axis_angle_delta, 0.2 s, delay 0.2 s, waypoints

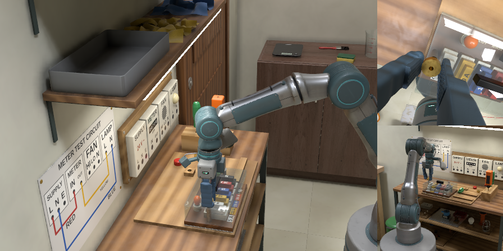R 610 -23 108, 0 0 -100, -28 -96 0, 26. Base. Camera 740 1211 984, -5 -89 -45, -100 8 -4

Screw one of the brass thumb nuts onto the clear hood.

position: 0.0 0.0 -0.7; rotation: -0.01 0.03 -1.00 2.0; gripper: 1.9
base: 0.0 0.1 0.0
